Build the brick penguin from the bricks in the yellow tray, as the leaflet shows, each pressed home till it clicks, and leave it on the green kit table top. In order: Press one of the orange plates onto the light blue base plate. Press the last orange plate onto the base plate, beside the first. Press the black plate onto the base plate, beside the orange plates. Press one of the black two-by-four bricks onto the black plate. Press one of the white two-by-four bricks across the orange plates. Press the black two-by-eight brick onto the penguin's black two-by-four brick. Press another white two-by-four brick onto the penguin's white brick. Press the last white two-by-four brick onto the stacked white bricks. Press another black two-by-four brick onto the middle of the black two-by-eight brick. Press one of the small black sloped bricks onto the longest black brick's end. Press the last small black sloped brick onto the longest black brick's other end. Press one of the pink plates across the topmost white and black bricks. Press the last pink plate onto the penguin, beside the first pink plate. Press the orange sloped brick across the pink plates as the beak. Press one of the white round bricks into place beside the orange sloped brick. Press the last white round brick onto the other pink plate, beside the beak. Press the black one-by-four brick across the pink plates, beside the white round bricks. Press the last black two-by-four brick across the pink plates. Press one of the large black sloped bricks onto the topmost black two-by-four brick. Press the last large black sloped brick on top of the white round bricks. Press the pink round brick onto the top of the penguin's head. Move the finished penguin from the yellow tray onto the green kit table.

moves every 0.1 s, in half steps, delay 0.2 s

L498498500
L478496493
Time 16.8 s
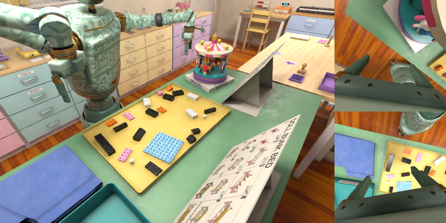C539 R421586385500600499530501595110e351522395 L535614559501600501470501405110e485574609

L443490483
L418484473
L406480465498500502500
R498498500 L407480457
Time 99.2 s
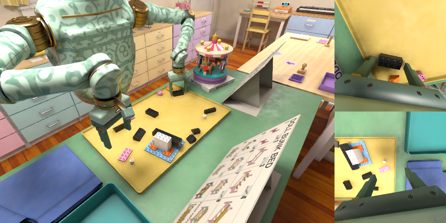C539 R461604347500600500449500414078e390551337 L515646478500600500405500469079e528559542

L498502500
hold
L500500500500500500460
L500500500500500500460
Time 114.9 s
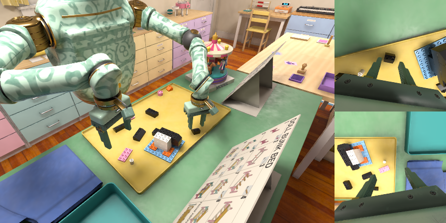C539 R461604347500600500449500414078e390551337 L532641398500600500405500468047e528568468

hold
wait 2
L500510502
L500520502498500500500
L500524500
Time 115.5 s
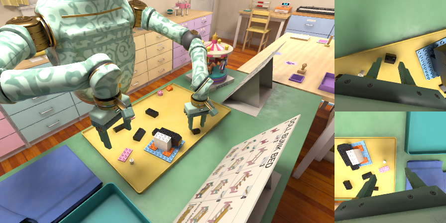C539 R461604347500600500449500414078e390551337 L532642398501600500405501469047e528569468

L500522500
L498514500
L500506500500500500500
hold
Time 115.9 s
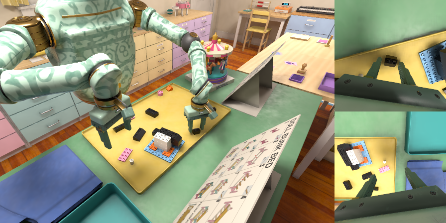C539 R461604347500600500449500414078e390551337 L532647399500600500405500469047e527571468

hold
L498498500500500500460
L498498500500500500460
L500498502500500500464
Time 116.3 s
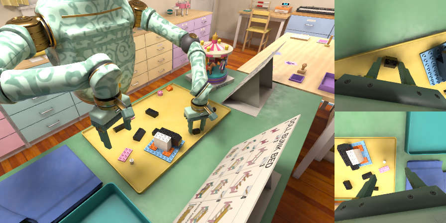C539 R461604347500600500449500414078e390551337 L532648398500600500405500469047e527572468

L500498502
hold
hold
hold
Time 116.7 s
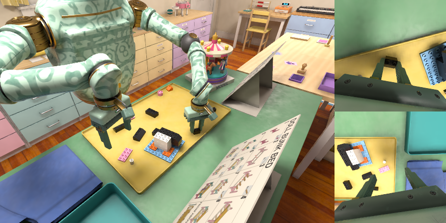C539 R461604347500600500449500414078e390551337 L532647399500600500405500469031e527572468

hold
L490484499500496500500
L476466495500490500500
L455438491500480500500e512460495
L435418488500470500500e511446487
L413410481502460502500e503440476
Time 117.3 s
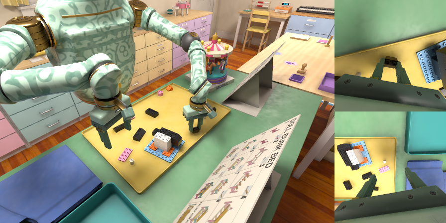C539 R461604347500600500449500414078e390551337 L530644398500600500406500465031e527570468

L393412478502452502500
L384432476502448502500
L386458476502450502500
L403494479500456502500
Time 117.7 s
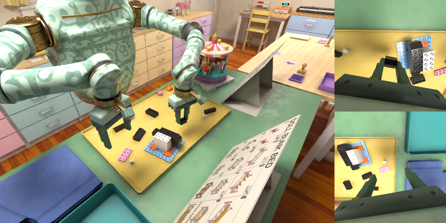C539 R461604347500600500449500414078e390551337 L515628394500600499417500444031e528558463

L423520484500464500500
L447540489500476500500
L468546494500486500500
L484536497
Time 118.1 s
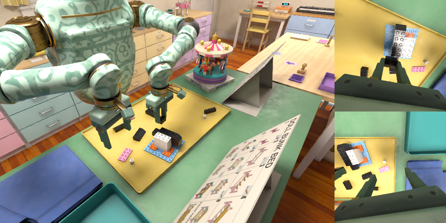C539 R461604346500600500449500414078e390551337 L493623390500600500441500419031e522553453

L494522500
L500510502498500500500
L500504502
hold
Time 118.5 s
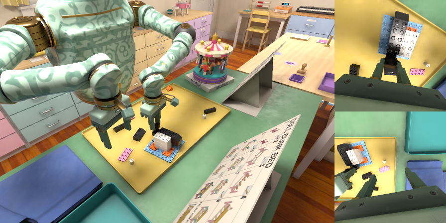C539 R461604347500600500449500414078e390551337 L487631388500600500449500414031e519558450

hold
hold
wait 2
L508502496
L514504491
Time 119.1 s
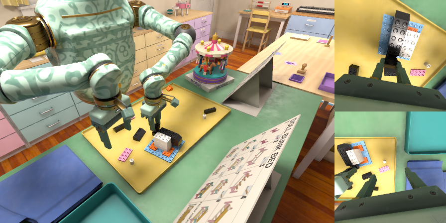C539 R461604347500600500449500414078e390551337 L487632388500600500449500414031e519558451

L510506493502502502500
L502504498
L498506500500500500500
L498508500
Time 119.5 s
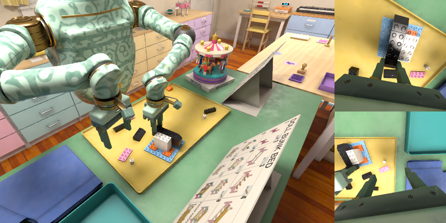C539 R461604347500600500449500414078e390551337 L489633387499600501448500414031e518559450

L498510500
L498512500
L498518502
L498520502
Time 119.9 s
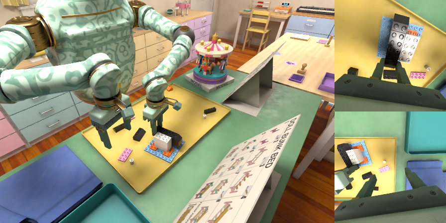C539 R461604347500600500449500414078e390551337 L489634387500600500448500414031e518560450

hold
L500518502
hold
hold
R500506502 L500508500
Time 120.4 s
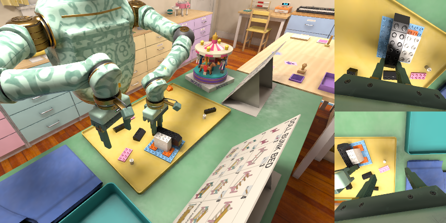C539 R461604347500600500449500414078e390551337 L489635387500600500448500414031e518561450

R498516506500498500500 L500500502500500500511
R497530514500496500500
R493540522500494500500 L498496500
R492554533500492500500 L498482500
R490566539500490500500 L500468500
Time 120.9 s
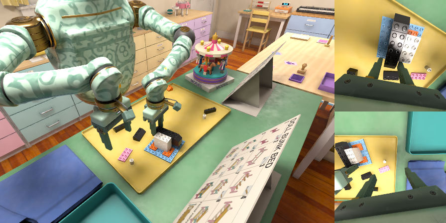C539 R460608348500600500450500413078e389553338 L489635387500600500448500414042e518560450

R488572543500488500500 L502460502500502500500
R488572543500488500500 L504460506500504500500
R490570541500488500500 L517476517500510500500
R492570535500490500500 L532492528500520500500
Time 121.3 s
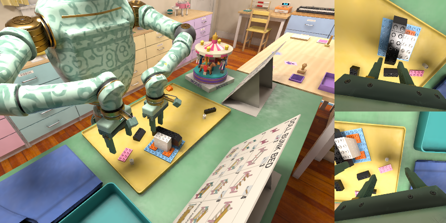C539 R459620355499600500456500410078e389561339 L489631387500600500448500414042e519557450

R494562528500494498500 L550500541500532500500
R495550520500496498500 L567500554500542500505
R497534512500496500500 L582502569500552500500
R498520504 L592506577500558500500
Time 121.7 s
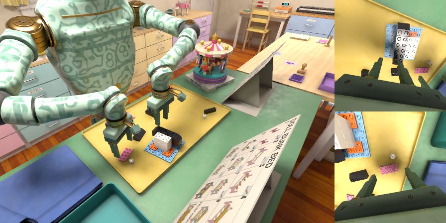C539 R457637363500600500463500407078e389570341 L496626392500600500436500423042e525555457

R498508502 L597514579500562500500
L595520579500560500500
L586524571500554500500
L576526562500548500500
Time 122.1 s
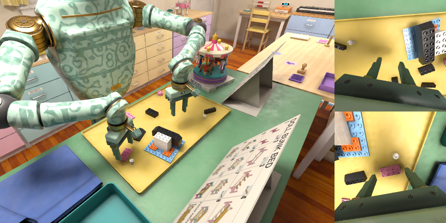C539 R456642365499600500465500406078e390573343 L515628408500600499410500456047e534558477

L559526549502538498500
L540522534502526498500
L521514519500516498500
L509508510
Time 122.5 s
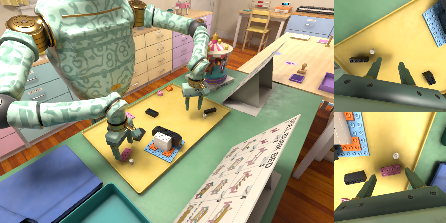C539 R456642365499600500465500406078e389573343 L531633422499600500401499490047e537562492

L502504502500502500500
hold
hold
hold
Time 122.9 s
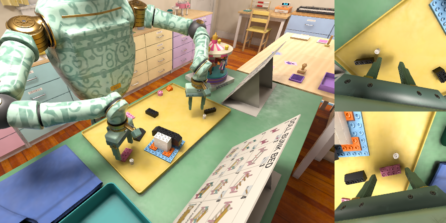C539 R456642365499600500465500406078e389573343 L534636425500600500400500497047e537563495

R496512500
R494526500
R496530502
R498526502
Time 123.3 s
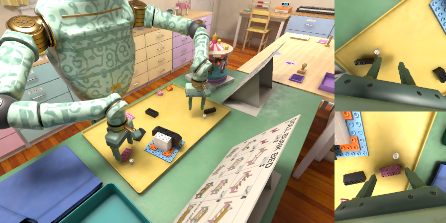C539 R456643365499600500465500406078e389574343 L534636424500600500400500497047e537563494

R498518500
R500508500500500498500
hold
hold
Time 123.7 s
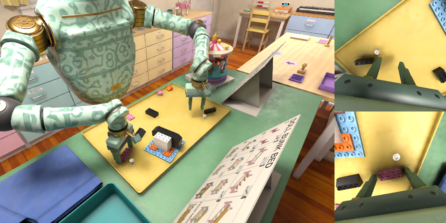C539 R455649365499600500465500406078e389577344 L534636424500600500400500497047e537563494

R500498502500500500460
R498498502500500500460
R498500500500500500460
R500500500500500500490
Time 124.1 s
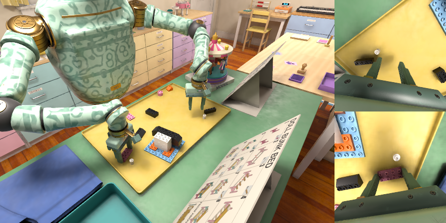C539 R456649365500600500465500406062e389577344 L534636424500600500400500497047e537563494

R500500500500500500490
R500500500500500500490
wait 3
R508484504500502500500
R521464509500504500500
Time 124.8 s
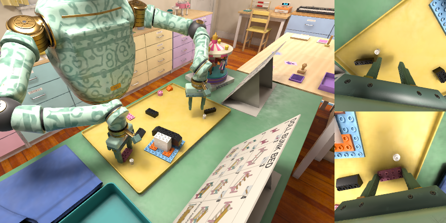C539 R456649365500600500465500406063e389577344 L534636424500600500400500497047e537563494

R541438516500506500500
R561420525500508500500
R586412531500512500500
R600418536500514502500
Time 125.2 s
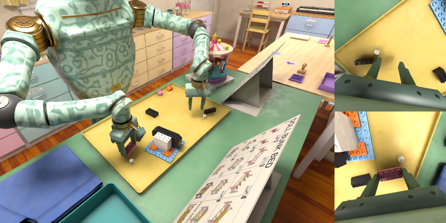C539 R462639367500600500461500408063e393574343 L534636424500600500400500497047e537563494

R600438536500512500500
R590466533500512500500
R570496526500510498500
R549518519500508498500
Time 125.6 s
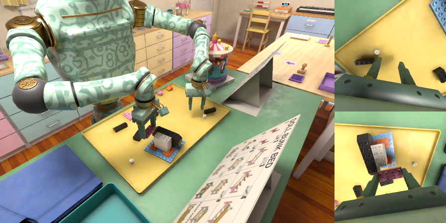C539 R480625374499600500454500411063e414565348 L534636424500600500400500497047e537563494

R529524510
R512520505
R502512502
hold
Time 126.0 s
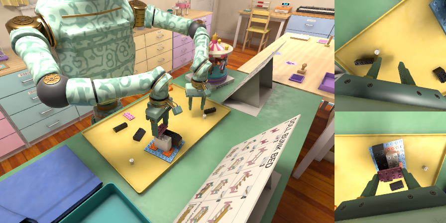C539 R492627378499600500449500414063e424566355 L534636424500600500400500497047e537563494

hold
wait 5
R500502500
R500506500
R498506502
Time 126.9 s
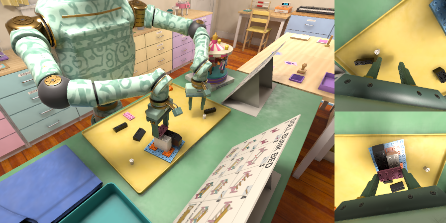C539 R492628378500600500449500414063e425567355 L534636424500600500400500497047e537563494

R498506502
R498506500
R500508500
R500510500
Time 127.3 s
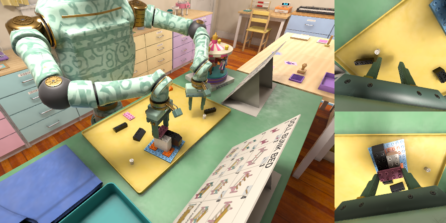C539 R492630378500600500449500414063e425568355 L534636424500600500400500497047e537563494

R500516500
R500522500
R498528500
R498528500
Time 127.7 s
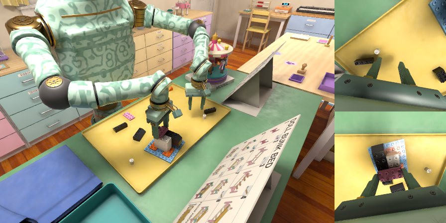C539 R492630378500600500449500414063e425568356 L534636424500600500400500497047e537563494

hold
hold
hold
R498508502
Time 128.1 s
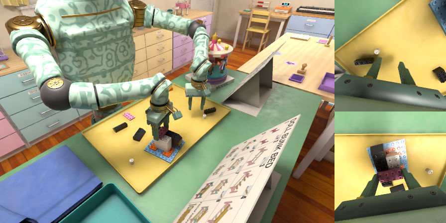C539 R492632378500600499449500414063e425570356 L534636425500600500400500497047e537563494

R498500502502500500511
L500498500
hold
hold
R500496500
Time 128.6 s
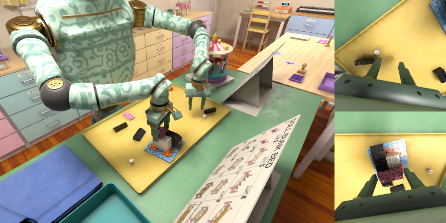C539 R492633378500600500449500414074e424570356 L534636424500600500400500497047e538563494

R500484500
R500470500
R498464500
R498466500
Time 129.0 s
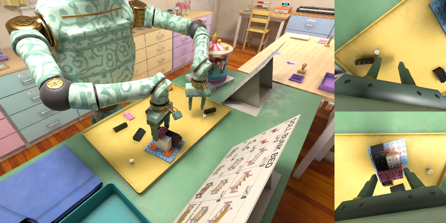C539 R492631378500600500449500414074e424569356 L534636424500600500400500497047e538563494

R500480500
hold
hold
hold
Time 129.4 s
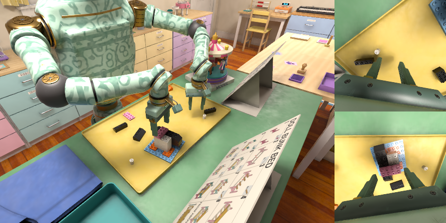C539 R492625378500600500449500414074e424565354 L534636424500600500400500497047e538563494

B496500500
B484499500
B472499500
B468499500
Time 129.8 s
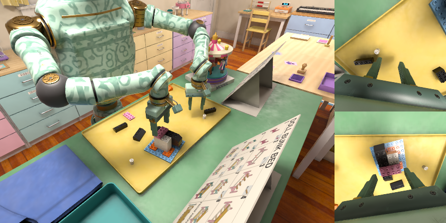C539 R492625378500600500449500414074e424565355 L534636425500600500400500497047e537563495

B475499500
B488499500
hold
hold
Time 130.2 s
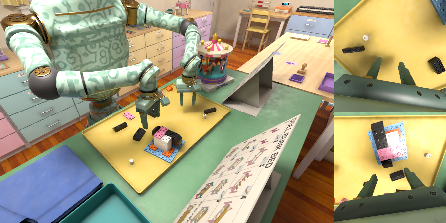C539 R482624387501600500449500414074e415565363 L524635433500600500400500497047e528563502

hold
hold
hold
hold
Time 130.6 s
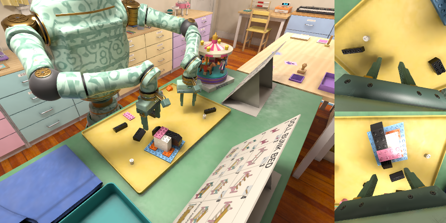C539 R483625386500600500449500414074e415565363 L524636433500600500400500497047e528563503

R492502508500492500500
R483504519500484500500
R470512534500470500500
R459520548500454500500
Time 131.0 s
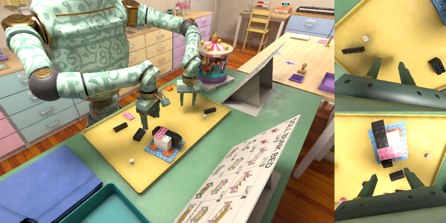C539 R482625387500600500452500412074e415565363 L524636433500600500400500497047e528563503

R444526565500436500500
R430530580500422500500
R421532591500414500500
R421532593500412500500
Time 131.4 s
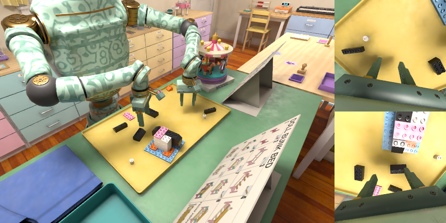C539 R472630399500600500490500401074e411570362 L524636433500600500400500497047e528563503

R427532586500418500500
R436530576502430500500
R449528559502446500500
R464522542500462500500
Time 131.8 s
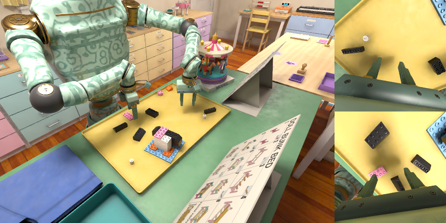C539 R456638418500600500550500414074e409578364 L524636433500600500400500497047e528563503

R481514523500478500500
R491510511
R496504502500498500500
hold
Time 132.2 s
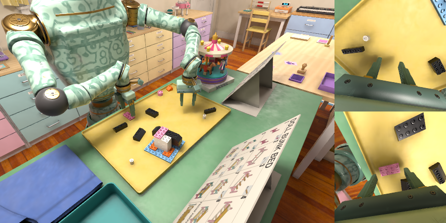C539 R449642425500600500570500428074e408583367 L524636433500600500400500497047e528563503

hold
R500500500
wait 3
R500512502
R500526502
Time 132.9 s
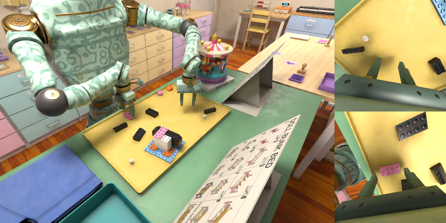C539 R449642426500600500570500429074e408584367 L524636433500600500400500497047e528563503

R500530500
R498526500
R498516500
R500508500500500500500
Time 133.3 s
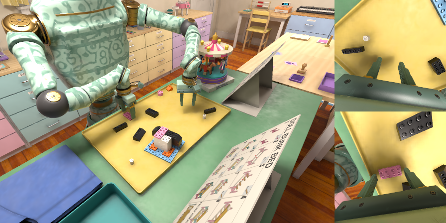C539 R449647426500600500570500429074e407586368 L524636433500600500400500497047e528563503

hold
hold
R500498502500500500460
R500498500500500500460
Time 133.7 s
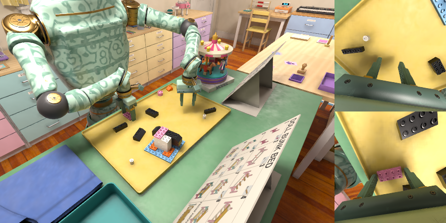C539 R449649426500600500571500429074e406588369 L524636433500600500400500497047e528563503

R500498500500500500460
R498500500500500500490
R498500500500500500490
R500500500500500500490
hold
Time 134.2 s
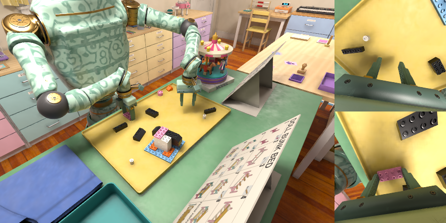C539 R449649426500600500571500429063e406588369 L524636433500600500400500497047e528563503

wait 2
R506488494500504500500e498498498 L497498510500504500500
R517474483500512500500 L493498520500510500500
R532456466500524500500 L486498539500520500500
R549442449500538500500 L479500559500528500492
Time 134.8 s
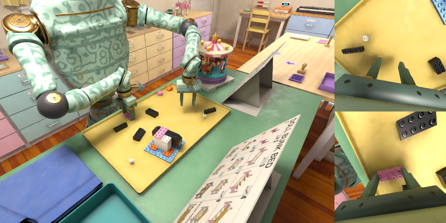C539 R450648425500600500570500428063e406588369 L524636433500600500400500498047e528563503

R570434428500550500500 L473500582500538500500
R585432413500560502500 L467500598500548500500
R593434405500568502500 L464502608500554500500
R599440400498572500500 L461506616500556500500
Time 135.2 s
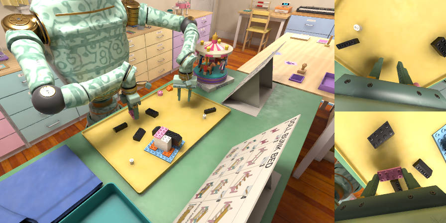C539 R460637414500600500548500412063e409578364 L520636445500600500402500519039e528563515

R600458398498574498500 L461510618500558500500
R599476400498572498500 L460514614502556502500
R589492407498566500500 L466516602502550502500
R576502422498556500500 L471518588500542500500
